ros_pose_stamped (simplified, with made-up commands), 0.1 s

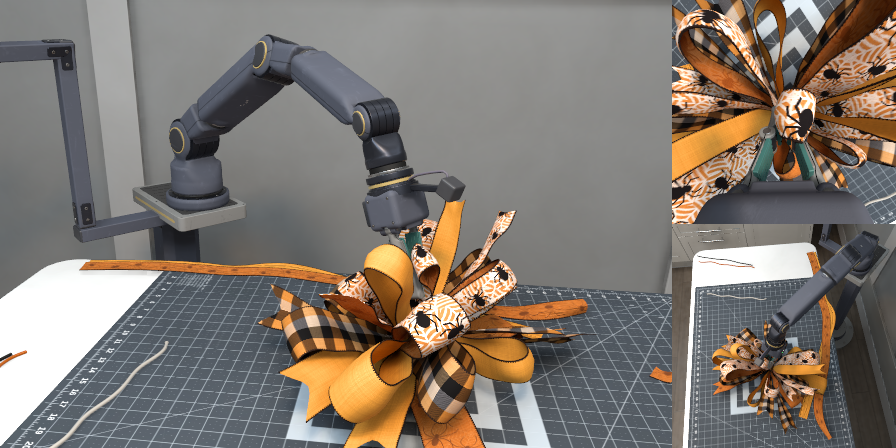R 757 0 127, 37 4 -93, 15 -99 2, 3. Camera 1264 -546 481, -73 59 -34, 62 78 2
pose: {position: {x: 0.7572, y: 0.0001, z: 0.1270}, orientation: {x: -0.979, y: -0.076, z: -0.189, w: 0.004}}
gripper: {position: 0.0033}

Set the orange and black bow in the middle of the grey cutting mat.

pose: {position: {x: 0.7717, y: -0.0076, z: 0.1079}, orientation: {x: -0.979, y: -0.065, z: -0.195, w: 0.001}}
gripper: {position: 0.0000}
